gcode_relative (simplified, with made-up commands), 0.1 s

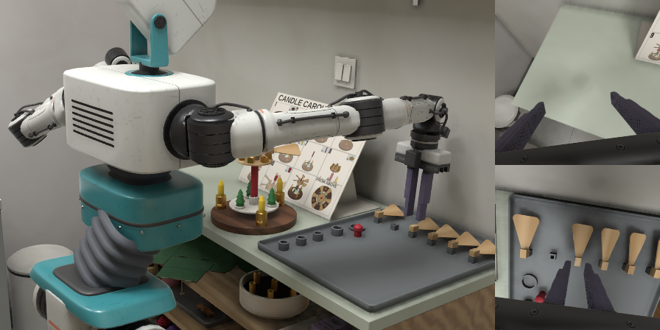R 625 -303 68, -5 1 -100, -10 -100 -1, 26. L 371 474 159, 47 17 -87, 34 -94 0, 128. Base. Camera -683 -1168 618, 64 72 -28, 75 -66 2

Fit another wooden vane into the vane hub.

T1 G91 G1 X-0.1 Y-0.7 Z-1.2
